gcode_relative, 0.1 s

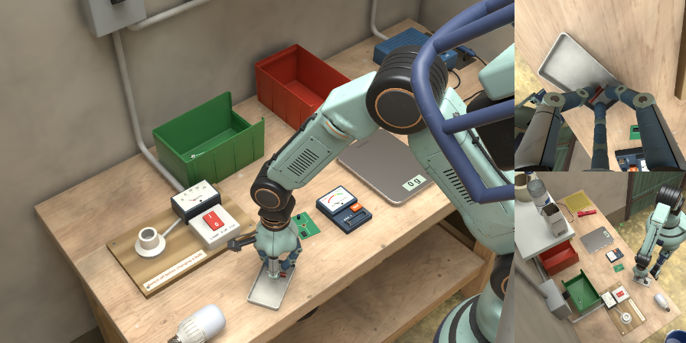R 426 121 907, -1 0 -100, 51 -86 0, 18, tips 0 -17 146, 15 8 147, -15 9 147. Camera -94 764 2022, 47 -53 -71, -78 -63 -4

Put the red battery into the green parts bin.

G91 G1 X-0.2 Y0.1 Z-2.4 A0.0 B0.0 C0.0 S18.8
